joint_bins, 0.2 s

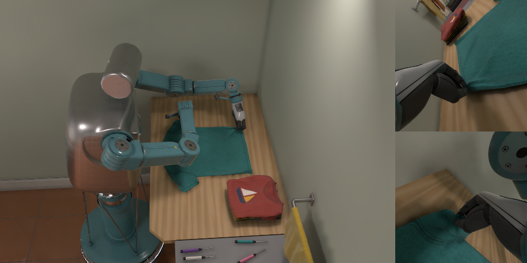R joints 74 -13 -89 76 60 -50 5, 369 249 814, 1 6 -100, 9 99 6, 0, tips 16 43 122, 21 56 125, 4 53 124. L joints 66 15 -28 48 62 -78 -71, 649 181 807, 10 5 -99, -24 97 3, 1, tips 16 -41 122, 21 -57 124, 4 -57 124. Torso joints 245. Base. Camera 221 -1229 2220, 11 70 -71, 99 -14 2

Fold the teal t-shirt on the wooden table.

129 139 132 145 127 128 132 1 128 128 128 128 128 128 128 128 128 128 128 124 137 123 126 137 0 128 128 128 128 128 128 128 128 128 128 128 128 128
